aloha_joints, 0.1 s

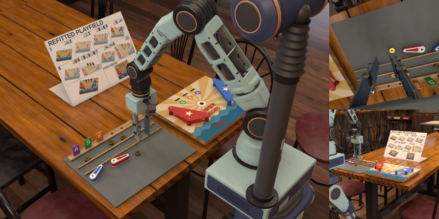R joints -25 32 -17 116 15 34 0, 458 83 104, 0 -1 -100, 3 100 -1, 32. Torso joints 365. Base. Camera -446 907 1154, 55 -57 -61, -72 -69 0
[-0.441, 0.565, -0.295, 2.017, 0.265, 0.595, 0.004, 0.23, 0.365, 0.000, 0.000, 0.000]

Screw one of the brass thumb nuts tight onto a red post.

[-0.450, 0.615, -0.254, 2.000, 0.283, 0.557, -0.001, 0.23, 0.365, 0.000, 0.000, 0.000]
